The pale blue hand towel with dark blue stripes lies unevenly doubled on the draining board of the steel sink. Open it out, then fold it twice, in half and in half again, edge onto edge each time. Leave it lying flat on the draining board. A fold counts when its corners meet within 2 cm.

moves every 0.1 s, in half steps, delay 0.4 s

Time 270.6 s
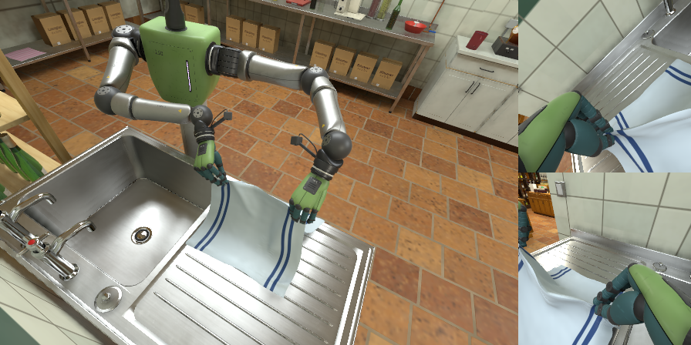C547 R489650384553580473475485404000t515539626i524548625m507550627r490543556l478542551e386622440 L543645349498600494559506581000t514465625i519452625m504453626r487453621l472451610e560597453

R526418543499484498500t502522492e502420508 L526420547498496501500
R527420544499484498500m497488494e503422514 L528422546498496501500
R530428550498482497500e504418519 L532430553496498500500
R535446558498478492500e500442516 L537446562496498500500
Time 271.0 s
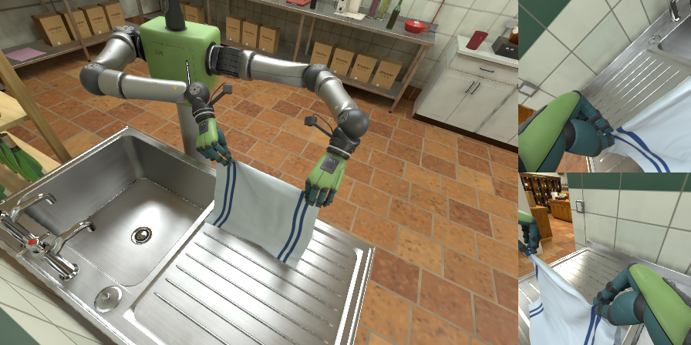C547 R493630389558579478486483402000t515539626i524548625m508550627r490543556l478542551e384603439 L550630355498600491557509582000t514465625i519452625m504453626r487453621l472451610e564597460

R538466564498474488500e498460513 L541466569498496501500
R540486567499472487500e497482506 L542486571498496501500
R540498567499472487500e498510497 L542498571497498502500
R541504566500470484500e500528491 L544504571497498502500
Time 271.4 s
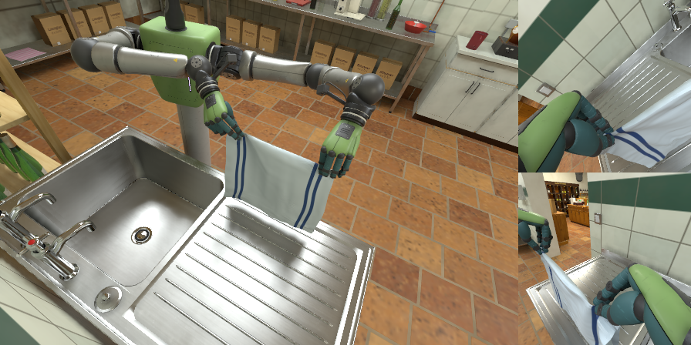C547 R500613399561578485499482402000t515539626i524548625m509550627r490543556l478542551e385585442 L557613366497599488555512583000t514465625i519452625m504453626r487453621l472451610e567599467

R536522560498474485500e502540487 L540520563497498499500
R525552545498482488500e503560485 L528550546
R517578527498488492500e502586483 L517576527500498500500
R508592514497494495500 L509592511
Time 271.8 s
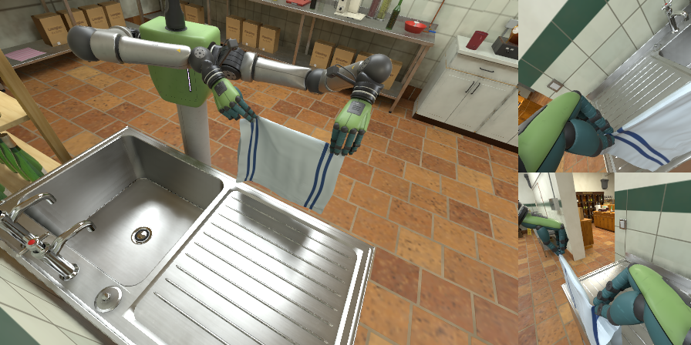C547 R508609414570571497516480403000t515539626i524548625m509550627r490543556l478542551e385581443 L565609381497599485552515584000t514465625i519452625m504453626r487453621l472451610e571609476

R499594503497500495500 L502594499
R494596494496502497500e495610498 L496594493e494538526
R487588480495506503500e493608504 L488588479497502499500e494532515
R475574459494514510500e490582508 L476572456493502499500e497512502
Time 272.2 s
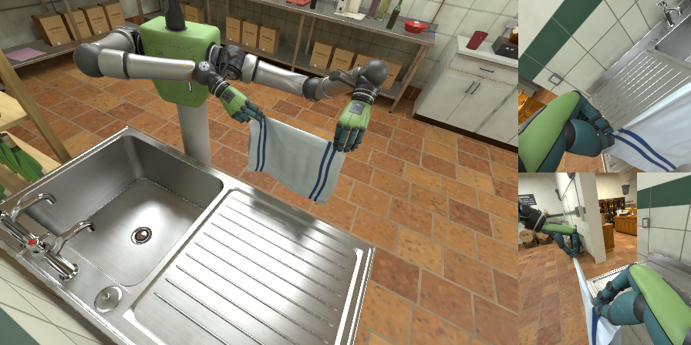C547 R515619425576565507529477407000t515539626i524548625m509550627r490543556l478542551e385594440 L572619392497598483551516585000t514465625i519452625m505453626r487453621l472451610e571622485

R463558443494522515500e492556507 L464558440491502500500e500492488
R459548434494524517500e494540506 L458548432491502500500e505470481
R459542434493524520500 L458542429491502500500e507452476
R458542432493526520500e502518503 L456542426490502499500e506438465
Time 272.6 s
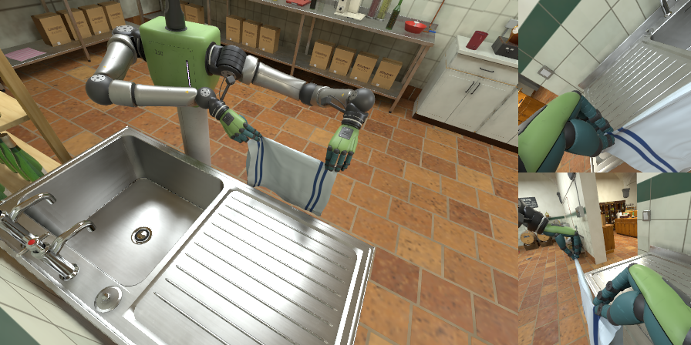C547 R514639423577564504527473407000t515539626i524548625m509550627r490543556l478542551e385617439 L571639390497598482551517584000t514465625i519452625m505453626r487453621l472451610e570630491

R458542429492526518500e504532507 L455542424490502499500e502432455
R459542431494522517500 L455542427488502500500e494434444
R458540429493520516500e504524507 L455542427488502500500
R457536428491518512500e500538512 L454540425488502500500
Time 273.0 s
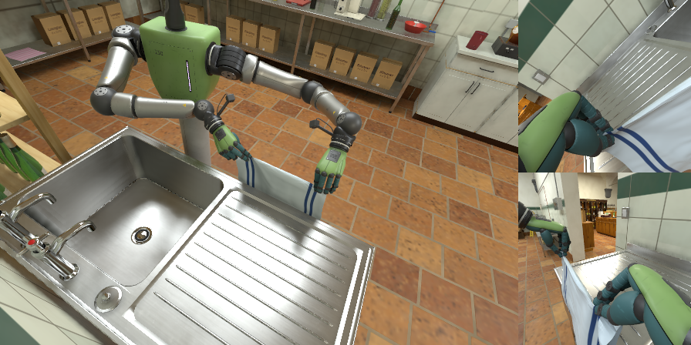C547 R505651409567573488514471405000t515539626i524548625m509550627r490543556l478542551e383625441 L562651376496597477553522582000t514465625i519452625m505453626r487453621l472451610e571624487

R456538429490516508500e496530509 L453534423487502501500e474472425
R455536427490512506500e493516504 L453536423487502501500e470494425
R456534429490510503500e493512504 L448544419484504500500
R454536425490512503500e497512504 L446542420486504499500
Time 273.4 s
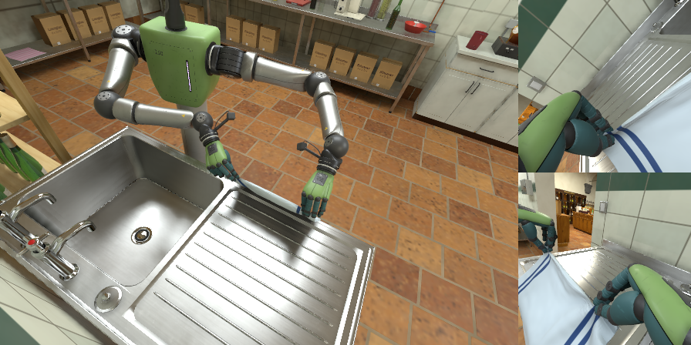C547 R496660393554580473502467406000t515539626i524548625m509550627r490543556l478542551e384631442 L553660359497595470554527579000t514465625i519452625m505453626r487453621l472451610e570610474

R455534427490512503500e502512503 L456534429486502499500
R456534429490510503500e507512505 L456536429486502499500
R454536425489508501500e507512505 L454538425487502501500
R455532427488504500500 L454534425487504501500
